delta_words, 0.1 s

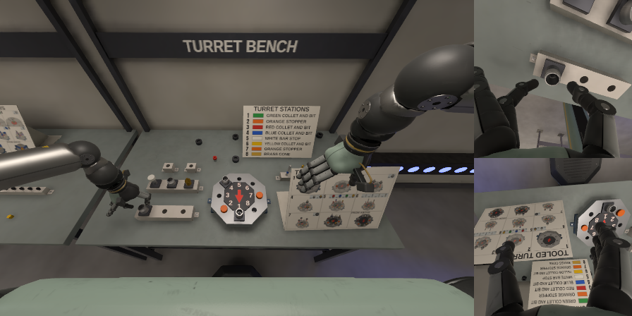R 264 396 241, 0 100 0, -100 0 0, 126, tips 0 -75 145, 23 74 147, 0 74 147, -23 74 147. L -414 636 277, 0 100 -1, 97 0 24, 46, tips 0 33 144, 23 -102 129, 0 -32 147, -23 -103 129. Base. Head 0 50. Camera 751, 0 77 64, 100 0 0

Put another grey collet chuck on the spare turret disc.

R right 0i500500500m500500500r500500500 L down 18 near 1 close 5t500499500i500500499m500501500r500501500 B500500500 E500500
